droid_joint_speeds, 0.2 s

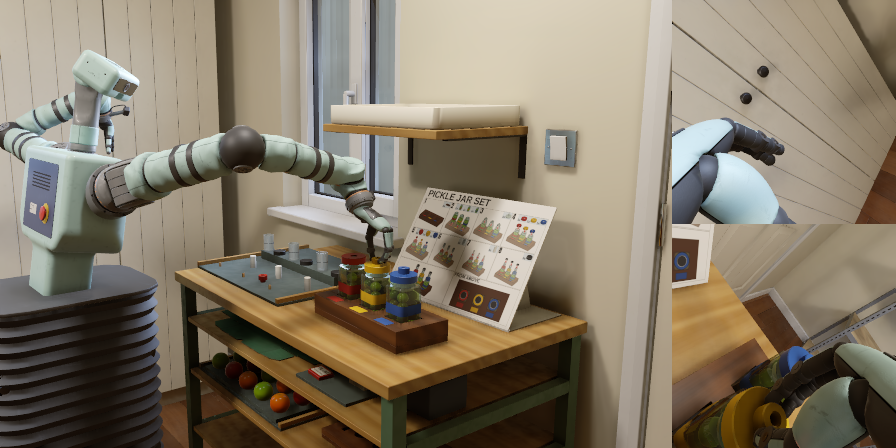R joints 109 92 -113 84 -136 98 -109, 492 -594 163, -7 -1 -100, 5 -100 1, 16, tips 13 23 104, 20 52 105, 5 53 105. L joints 125 127 -77 131 -161 155 -160, 305 467 347, 0 -1 -100, -41 -91 1, 81, tips 13 10 103, 18 -89 104, 3 -90 105. Torso joints 199. Base. Camera -505 -1668 525, 62 76 -19, 77 -63 -1

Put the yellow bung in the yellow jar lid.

[-0.01, 0.00, 0.00, 0.01, 0.00, 0.00, 0.01, 0.99, -0.002, -0.005, 0.002, 0.003, 0.006, 0.001, -0.002, 0.005, 0.002, 0.00, 0.00, 0.00, 0.00, 0.00, 0.00, 0.00, 0.00, 0.000, 0.000, 0.000, 0.000, 0.000, 0.000, 0.000, 0.000, 0.000, 0.000, 0.000, 0.000, 0.00]
